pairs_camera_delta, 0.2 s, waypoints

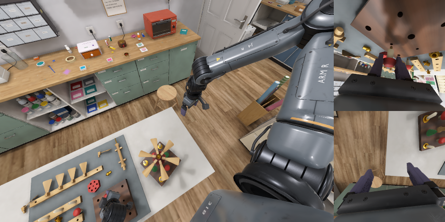R 132 -16 664, 0 51 86, -72 60 -36, 94. L -330 473 610, -58 26 77, -29 82 -49, 34. Base. Camera 861, 0 -51 -86

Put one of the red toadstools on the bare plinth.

R: position x=+0 y=+0 z=+0 | L: position x=+0 y=+3 z=+5 rotation rx=+0.5 ry=+0.0 rz=+0.0 grip=-34 | base forward=+0 left=+0 turn_left=+0.0
